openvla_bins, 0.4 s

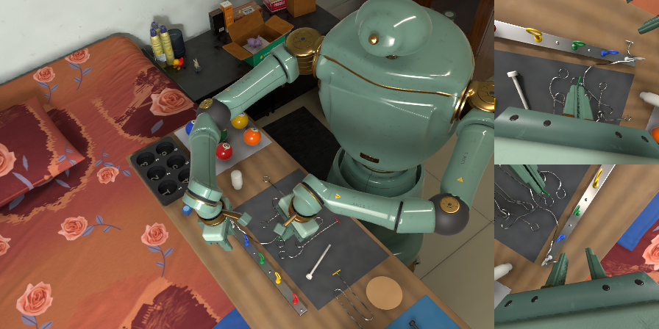R -47 193 1266, 26 59 76, -13 80 -58, 35. L 102 184 1297, -24 56 79, -53 -76 38, 2. Base. Camera 1191, -7 -62 -78

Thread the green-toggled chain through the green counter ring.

142 142 120 114 106 77 80 122 138 126 130 120 139 0 128 128 128
